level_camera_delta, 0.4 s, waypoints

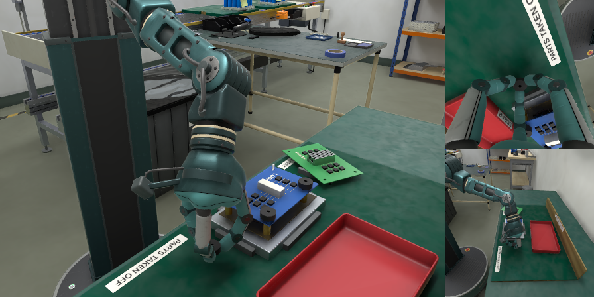R -15 379 425, 0 100 0, 21 0 98, 19, tips 0 -17 151, 16 9 151, -16 9 151. Base. Camera 428, 0 46 89, 100 0 0

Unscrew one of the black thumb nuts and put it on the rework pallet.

R500512500500514500486t500510495i485492492m513492493 B500500500
